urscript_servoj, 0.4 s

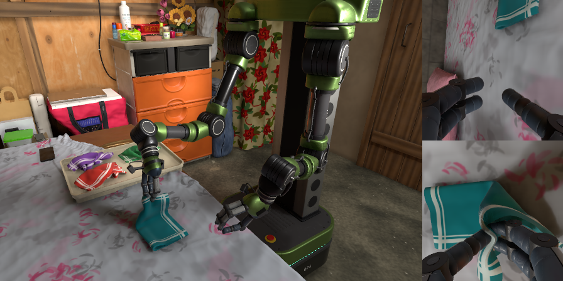R joints -13 25 83 45 -89 101, 627 -6 579, 16 13 -98, 10 -99 -12, 0, tips 0 -9 145, 12 5 147, -12 5 147. L joints 23 -9 123 17 -102 -28, 509 282 601, 82 -25 -52, -54 -1 -84, 21, tips 0 19 146, 12 -18 146, -12 -18 146. Torso joints 309. Base. Camera 900 842 1192, -48 -77 -41, -85 53 0
servoj([-0.2184, 0.4277, 1.4410, 0.7844, -1.5560, 1.7554]) # right
rq_move(255) # right
set_thumb([0.000, -0.009, 0.145]) # right
set_index([0.012, 0.005, 0.147]) # right
set_middle([-0.012, 0.005, 0.147]) # right
servoj([0.3968, -0.1609, 2.1425, 0.3033, -1.7768, -0.4947]) # left
rq_move(213) # left
set_thumb([0.000, 0.019, 0.146]) # left
set_index([0.012, -0.018, 0.146]) # left
set_middle([-0.012, -0.018, 0.146]) # left
set_torso([0.309])
set_base([0.000, 0.000, 0.0000])

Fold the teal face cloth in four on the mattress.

servoj([-0.2476, 0.4282, 1.4505, 0.7461, -1.5431, 1.7778]) # right
set_thumb([0.000, 0.019, 0.128]) # right
set_index([0.012, -0.018, 0.134]) # right
set_middle([-0.012, -0.017, 0.135]) # right
rq_move(212) # left
set_thumb([0.000, 0.020, 0.146]) # left
set_index([0.012, -0.019, 0.147]) # left
set_middle([-0.012, -0.019, 0.146]) # left
set_base([0.000, 0.000, -0.0001])
